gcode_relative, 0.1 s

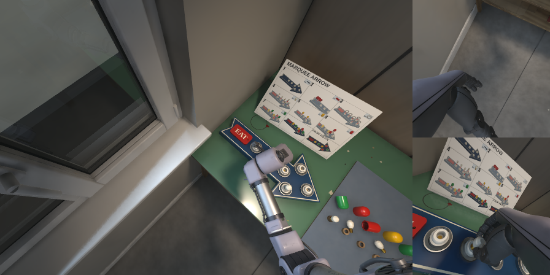R 363 -361 895, 1 1 -100, 29 -96 0, 18, tips 15 31 124, 22 64 125, 5 62 125, -12 43 56, -28 40 51. L -168 257 660, -79 -9 -61, -61 -3 79, 96, tips 15 12 123, 26 -105 124, 5 -106 125, -16 -106 122, -40 -102 103. Base. Camera 214 -15 1733, 35 -10 -93, -27 -96 0

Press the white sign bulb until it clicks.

T1 G91 G1 X-0.1 Y-0.9 Z0.0 A-0.2 B-0.1 C-10.4 S3.1
